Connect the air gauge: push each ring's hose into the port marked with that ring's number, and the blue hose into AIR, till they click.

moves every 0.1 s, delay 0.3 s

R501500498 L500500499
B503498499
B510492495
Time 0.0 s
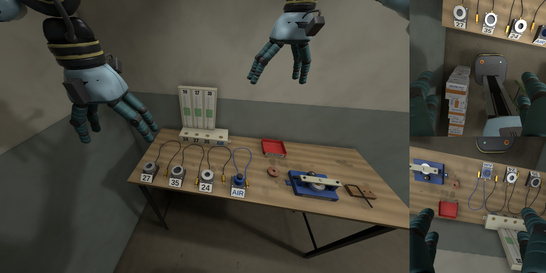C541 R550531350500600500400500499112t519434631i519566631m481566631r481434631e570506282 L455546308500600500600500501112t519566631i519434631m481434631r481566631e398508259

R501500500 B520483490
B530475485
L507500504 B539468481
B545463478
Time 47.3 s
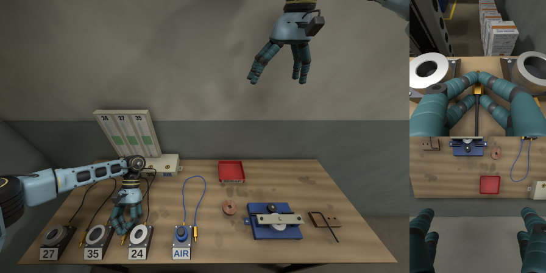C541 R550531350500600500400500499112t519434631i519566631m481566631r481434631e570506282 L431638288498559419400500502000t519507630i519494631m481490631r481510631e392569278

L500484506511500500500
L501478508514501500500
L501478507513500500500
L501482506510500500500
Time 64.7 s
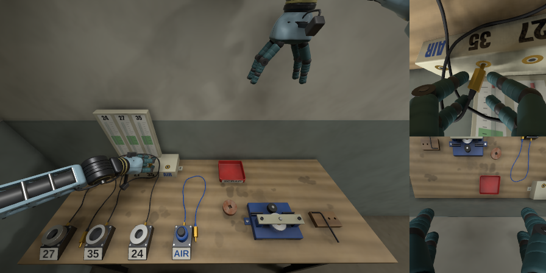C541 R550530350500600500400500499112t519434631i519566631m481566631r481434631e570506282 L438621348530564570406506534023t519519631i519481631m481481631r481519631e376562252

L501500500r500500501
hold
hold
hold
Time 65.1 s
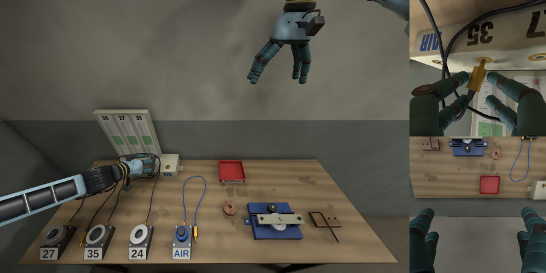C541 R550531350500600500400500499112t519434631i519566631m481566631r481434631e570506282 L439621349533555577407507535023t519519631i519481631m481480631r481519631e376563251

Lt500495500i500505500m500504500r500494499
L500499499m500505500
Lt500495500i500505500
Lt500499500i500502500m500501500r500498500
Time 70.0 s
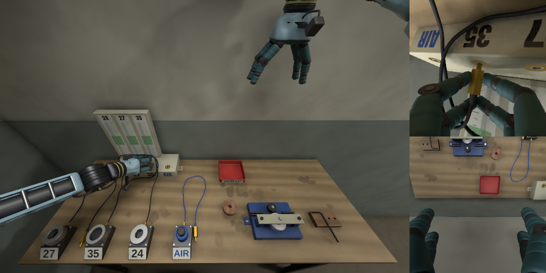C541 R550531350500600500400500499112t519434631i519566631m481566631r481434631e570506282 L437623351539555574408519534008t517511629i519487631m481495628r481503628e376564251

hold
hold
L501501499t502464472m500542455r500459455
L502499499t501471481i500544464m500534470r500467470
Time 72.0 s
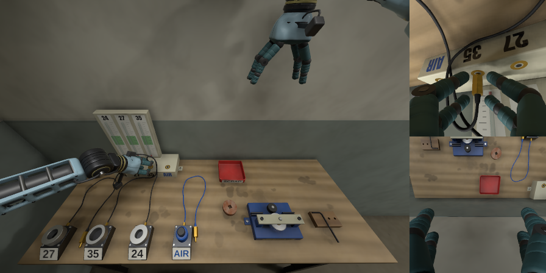C541 R550531350500600500400500499112t519434631i519566631m481566631r481434631e570506282 L435623344525579557408500539022t519519631i519481631m481481631r481518631e377561254

hold
Lt500495500i500504500r500496500
Lt500495500i500504500m500505500r500496500
Lt500495500i500504500m500505500r500496500
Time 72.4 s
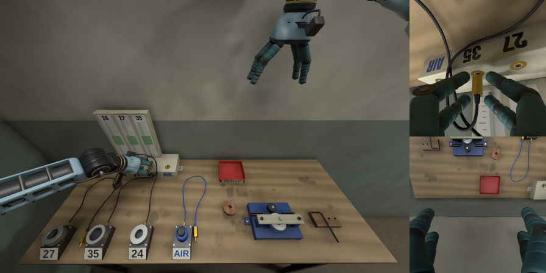C541 R550531350500600500400500499112t519434631i519566631m481566631r481434631e570506282 L435623344524579556408500540018t519517631i519483631m481483631r481516631e377561254

Lt500495500i500504500m500505500r500496500
Lt500495500i500504500m500505500r500496500
Lt500495500i500504500m500499500r500495500
L501500499t500494500i500504500m500499500r500501500
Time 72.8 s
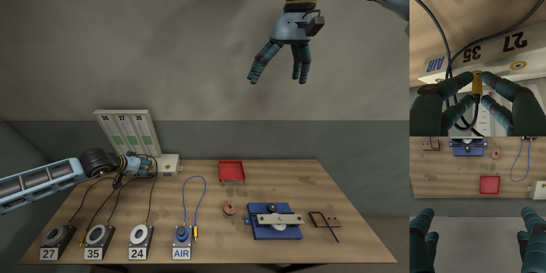C541 R550531350500600500400500499112t519434631i519566631m481566631r481434631e570506282 L435623344524579556408500540006t519510631i519488631m481489631r481511631e377561254

L501503499t500494500i500504501r500501500
L501507499i500505500
L501510499t500496499i500506499
L500514499i500508499
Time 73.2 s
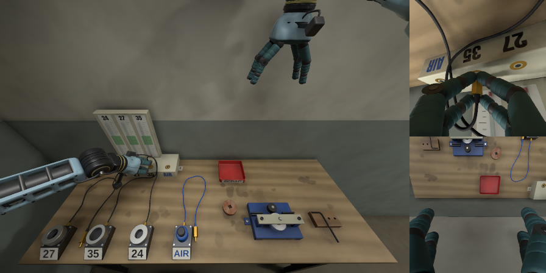C541 R550531350500600500400500499112t519434631i519566631m481566631r481434631e570506282 L435623344524579557408500540000t519505632i519491631m481488632r481511631e377561254

L500517499i500508499
L500516500i500507498m500503499r500497499
L500515500t501492496i500514493m500513495r500487495
Lt502483491i500527483m500526487r500474487
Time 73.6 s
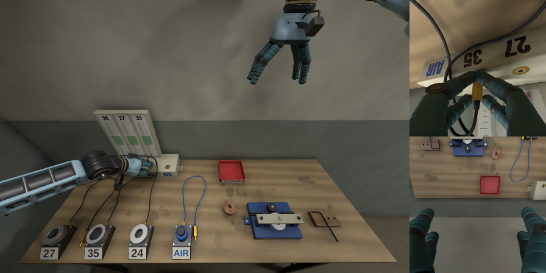C541 R550531350500600500400500499112t519434631i519566631m481566631r481434631e570506283 L435626345525578557408500540000t518503632i519491633m481485632r481514632e377562255

L501514500t502476484i500538472m500537476r500464476
Lt503474483i500539470m500539474r500463474
L501513499t503475483
L501512499
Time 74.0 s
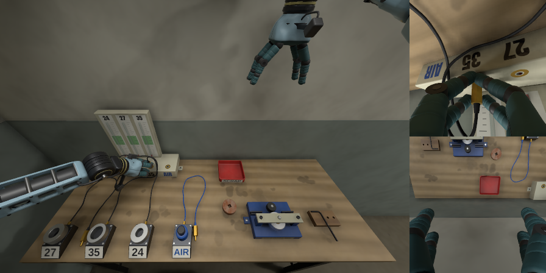C541 R550531350500600500400500499112t519434631i519566631m481566631r481434631e570507284 L434627345524578557408499540000t516502631i519492632m481486632r481512631e377562256

L501508499
L501503500
L501498500
L501494500
L501493500
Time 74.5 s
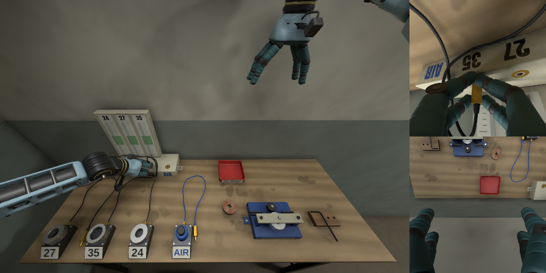C541 R550531350500600500400500499112t519434631i519566631m481566631r481434631e570506283 L435626345524578557408499540000t516501630i519493632m481486631r481511631e377562255

Lt502477486i500536474m500536477r500466478
Lt501476485i500537472m500537476r500465476
Lt501475483i500539470m500538474r500463474
L501499498t501475483
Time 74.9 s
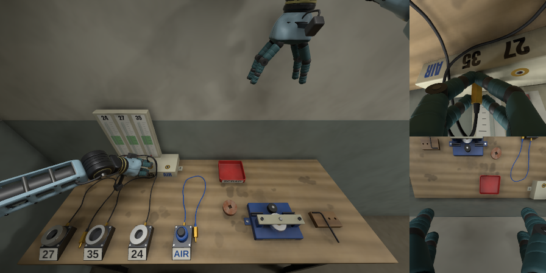C541 R550531350500600500400500499112t519434631i519566631m481566631r481434631e570506282 L435625344524579556408500540000t518501630i519492632m481486631r481511631e377562254

hold
Lt501473481i500541466m500541470r500461471
L501499500499500500500t501472480i500543464m500543468r500459469
L501499500497500500500t501472479i500543463m500543467r500459468
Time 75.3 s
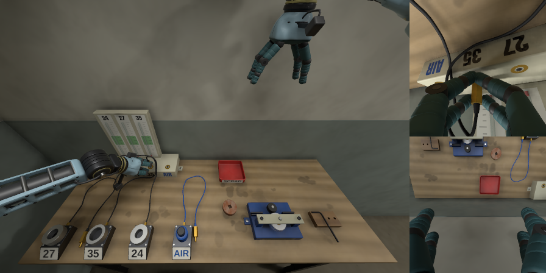C541 R550531350500600500400500499112t519434631i519566631m481566631r481434631e570506282 L435625344524579556408500540000t518501630i519492632m481486631r481511631e377562254

L501499501496500500500
L501500501495500501500
L501501501495500501500
L501503500
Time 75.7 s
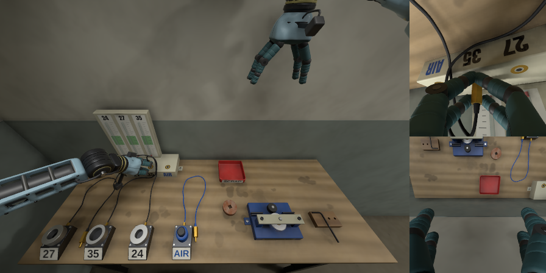C541 R550531350500600500400500499112t519434631i519566631m481566631r481434631e570506282 L435625344524580555408501540000t518501630i519492632m481487631r481511631e377562254

L501505500
L501507499
L501508499
L500508499
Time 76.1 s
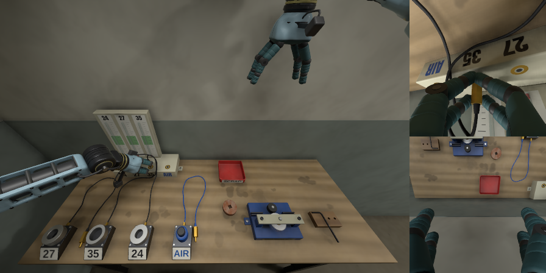C541 R550531350500600500400500499112t519434631i519566631m481566631r481434631e570506282 L435625345524583551408502539000t518501630i519492632m481487631r481511631e378562256

hold
hold
hold
L500503499t501475482i500540467m500540471r500461472
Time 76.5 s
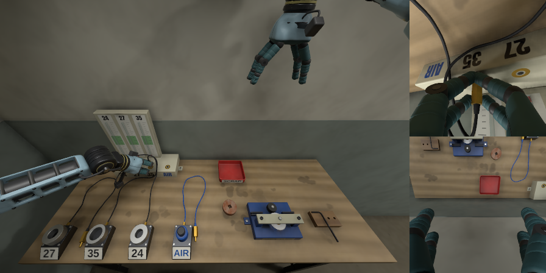C541 R550531350500600500400500499112t519434631i519566631m481566631r481434631e570506283 L435626345524582551408502540000t518501630i519492632m481487631r481511631e378562257

L500501498t501478484i500537471m500537475r500464475
L500500498t501487490i500527481m500529483r500472484
Lt501506498i500505494m500511495r500491495
Lt501519501i500488499m500497499r500505500
Lt500518502i500485501m500496500r500507500
Lt500513502i500487502m500496500r500506500
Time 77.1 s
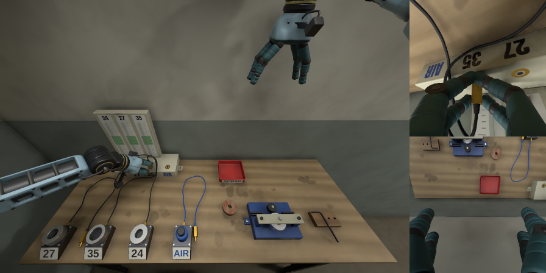C541 R550531350500600500400500499112t519434631i519566631m481566631r481434631e570506282 L435626345524583551408502539000t518502629i519492631m481486631r481512631e378562257

L501500499i500494501m500497500
Li500499500m500499500r500501500
Lt500501501
L500499500500503500500i500501500
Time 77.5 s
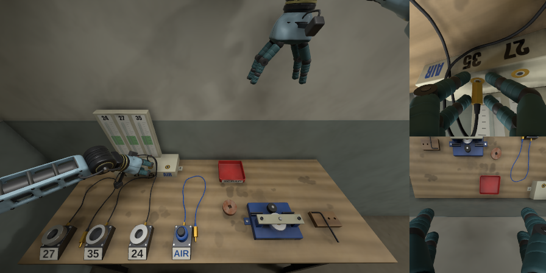C541 R550531350500600500400500499112t519434631i519566631m481566631r481434631e570506282 L435626345524583551408502539022t518519630i519480631m481482631r481518631e378562257

L499498500500507500500t500500501
L498496500501513500500
L497494500501518501500t501499501i500501500
L497492500501521501500t500499500
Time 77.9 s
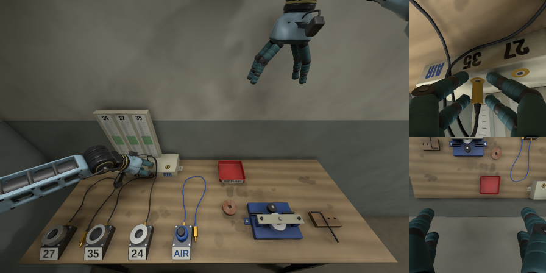C541 R550531350500600500400500499112t519434631i519566631m481566631r481434631e570506282 L435626345524583550409502541023t518519631i519480631m481482631r481518631e378562257

L497491500501522501500i500501500
L498492501501518501500
L499494501501514501500
L500497500501508500500
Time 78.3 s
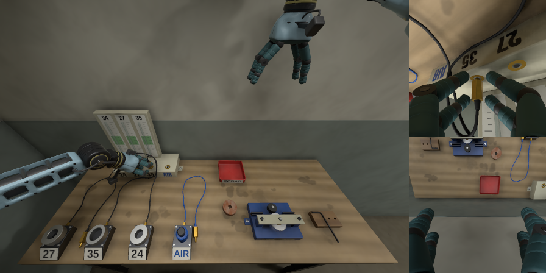C541 R550531350500600500400500499112t519434631i519566631m481566631r481434631e570506282 L434624345534583545419501559021t519518632i519481631m481482631r481518631e377561256

L501498499
Lr500499500
hold
hold
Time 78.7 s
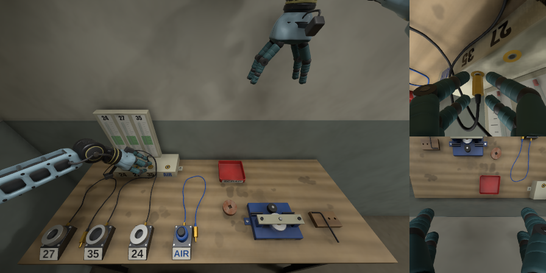C541 R550531350500600500400500499112t519434631i519566631m481566631r481434631e570506282 L434623345540583540430500571020t518518631i519482631m481482631r481518631e378561256

L501500499t500496500i500504500m500504500r500496500
L501500499500500501500t500493498i500510497m500509497r500491497
Lt500495500i500505500m500504500r500496500
L501500499t500495500i500504500m500504500r500497500
Li500503501m500502501r500498501
Lt500495500i500504501m500503501r500497501
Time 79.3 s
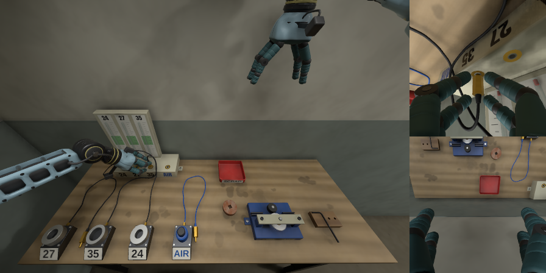C541 R550531350500600500400500499112t519434631i519566631m481566631r481434631e570506282 L434623345540583540430500571013t518515631i519485631m481485631r481514630e378561256

Lt500495500i500504500m500504500r500496500
Lt500495500i500505500m500502500r500501500
Lt500495500i500505500m500499500
Lt500495500i500505500m500499500
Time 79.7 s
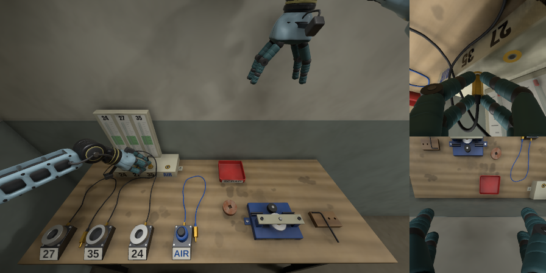C541 R550531350500600500400500499112t519434631i519566631m481566631r481434631e570506282 L434623345540583540430500571003t518510631i519490631m481489631r481511631e378561256

L501502500t500494500i500507500
L501504499t500494497i500509496m500508497r500493498
L501506499t500483490i500526485m500524488r500476489
L500508499t500474482i500539470m500537475r500464476
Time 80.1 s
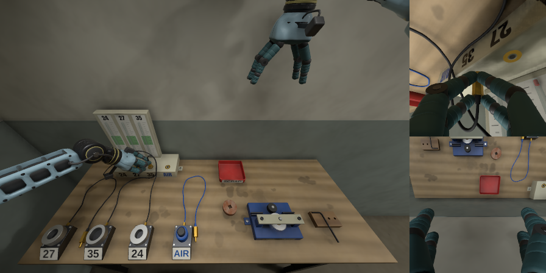C541 R550531350500600500400500499112t519434631i519566631m481566631r481434631e570506282 L434623345540583540430500571000t518505632i519492633m481488631r481512631e378561256

L500511499t500471480i500542465m500539471r500461471
L500513499m500538471
L500515499
L499515499
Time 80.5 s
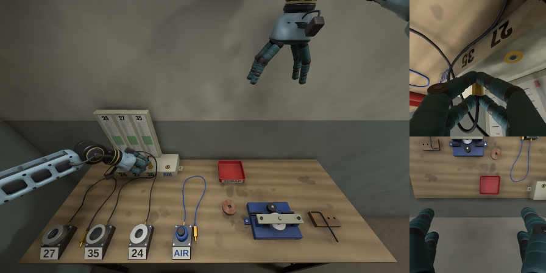C541 R550531350500600500400500499112t519434631i519566631m481566631r481434631e570506283 L433624346540582541430499571000t518503631i519494632m481492630r481509630e377562257

L499515499
L499511499
hold
L499511499
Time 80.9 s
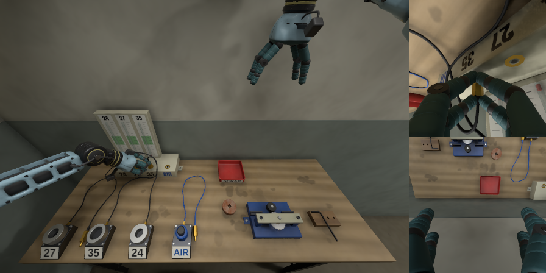C541 R550531350500600500400500499112t519434631i519566631m481566631r481434631e570507284 L433625346541581541430499571000t518503631i519494632m481492630r481509630e377562257

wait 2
L499507499
L500504499
L500500500
L500497500
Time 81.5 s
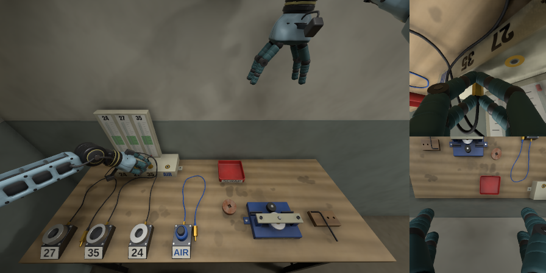C541 R550531350500600500400500499112t519434631i519566631m481566631r481434631e569506284 L433625346541581541430499571000t518503631i519494632m481492630r481509630e377562257

hold
L501497499
hold
hold
